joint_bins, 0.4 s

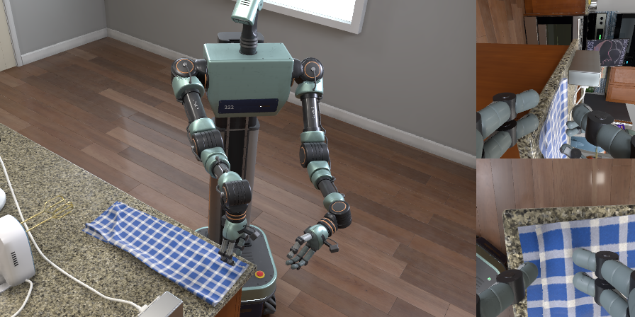R joints 62 -10 40 -5 -98 52, 695 -135 968, 7 1 -100, 72 -70 4, 30, tips 0 -24 146, 12 23 147, -12 22 147. L joints 36 -1 56 72 -58 99, 727 40 966, 53 -81 -24, 10 -22 97, 28, tips 0 23 145, 12 -22 146, -12 -22 146. Torso joints 738. Camera 1742 -362 2061, -81 17 -56, 17 98 6

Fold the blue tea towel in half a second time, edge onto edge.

131 122 109 124 140 136 60 128 128 128 128 128 128 128 128 128 128 128 128 128 128 128 57 128 128 128 128 128 128 128 128 128 128
